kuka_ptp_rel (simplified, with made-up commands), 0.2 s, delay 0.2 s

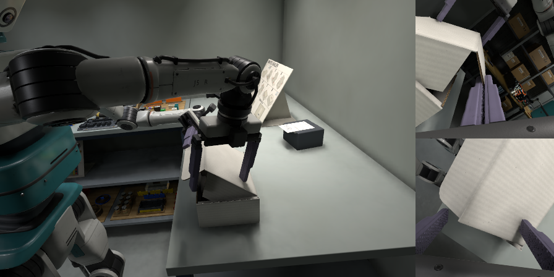R joints 99 7 -111 46 122 -89 -77, 552 -75 130, -22 9 -97, 91 39 -17, 126. L joints 29 32 -23 73 125 -88 -26, 466 110 137, -12 -99 -6, -48 1 88, 2. Torso joints 403. Base. Camera 545 -562 467, -2 91 -42, 100 -2 -10

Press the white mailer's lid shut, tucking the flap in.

R: PTP_REL {A1 0.05, A2 0.06, A3 0.00, A4 0.15, A5 0.00, A6 0.04, A7 0.08}
L: PTP_REL {A1 -0.18, A2 -1.14, A3 1.40, A4 -0.95, A5 -2.37, A6 0.33, A7 -10.60}
L: GRIP(0.0)
